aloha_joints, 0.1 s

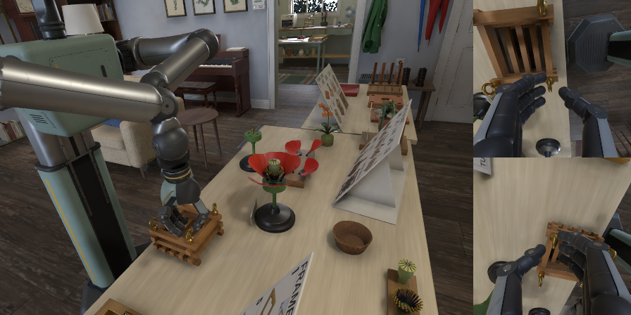R joints 106 28 -120 95 -66 12 -41, 558 -172 135, 0 0 -100, -96 -28 0, 20, tips 0 -20 145, 23 17 146, 0 18 147, -23 18 147. L joints 97 4 -103 101 -76 4 173, 434 -44 136, 0 0 -100, -97 22 0, 20, tips 0 20 145, 23 -18 147, 0 -18 147, -23 -18 147. Torso joints 744. Base. Camera 919 -588 607, -39 79 -48, 91 41 -7
[1.687, 0.078, -1.802, 1.762, -1.330, 0.067, 3.025, 0.16, 0.000, 0.020, 0.145, 0.023, -0.018, 0.147, 0.000, -0.018, 0.147, -0.023, -0.018, 0.147, 1.842, 0.494, -2.095, 1.650, -1.157, 0.205, -0.719, 0.16, 0.000, -0.020, 0.145, 0.023, 0.017, 0.146, 0.000, 0.018, 0.147, -0.023, 0.018, 0.147, 0.744, 0.000, 0.000, 0.000]

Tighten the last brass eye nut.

[1.687, 0.079, -1.803, 1.762, -1.330, 0.067, 3.024, 0.16, 0.000, 0.020, 0.145, 0.023, -0.018, 0.146, 0.000, -0.018, 0.147, -0.023, -0.018, 0.147, 1.817, 0.500, -2.101, 1.648, -1.135, 0.181, -0.724, 0.13, 0.000, -0.016, 0.145, 0.023, 0.015, 0.146, 0.000, 0.014, 0.147, -0.023, 0.014, 0.147, 0.744, 0.000, 0.000, 0.000]
